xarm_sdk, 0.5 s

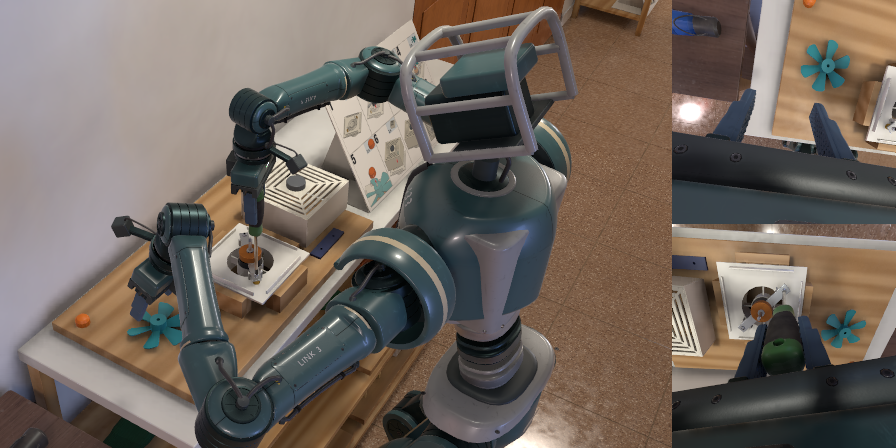R 394 114 245, -1 -1 -100, -37 93 -1, 31. L 390 375 225, 37 2 -93, 6 -100 0, 60. Base. Camera -382 1054 1220, 42 -65 -63, -81 -58 6
right.set_servo_cartesian([394.3, 113.8, 244.6, -179.5, -0.8, -158.2])
right.set_gripper_position(242)
left.set_servo_cartesian([389.7, 374.6, 225.5, 179.8, -21.8, 3.7])
left.set_gripper_position(463)
base.move(0.0, 0.0, 0.0)

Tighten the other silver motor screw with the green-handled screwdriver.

right.set_servo_cartesian([393.1, 111.2, 240.5, -179.5, -0.4, -223.3])
right.set_gripper_position(192)
left.set_servo_cartesian([390.1, 374.5, 225.6, 179.8, -21.8, 3.7])
base.move(-0.1, 0.1, 0.0)
